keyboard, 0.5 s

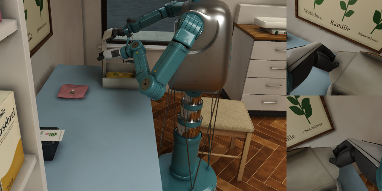R -212 505 1809, -43 47 -77, -87 0 49, 0, tips 15 41 123, 21 54 124, 5 57 125. L -194 506 1487, -51 47 72, 81 0 58, 0, tips 15 -42 123, 20 -55 124, 4 -59 125. Base. Camera 710, 2 44 90, 100 -5 0

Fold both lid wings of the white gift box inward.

R> d8 s2 e17 thumb 0 -2 1 middle 0 -1 0 L> d9 w4 q17
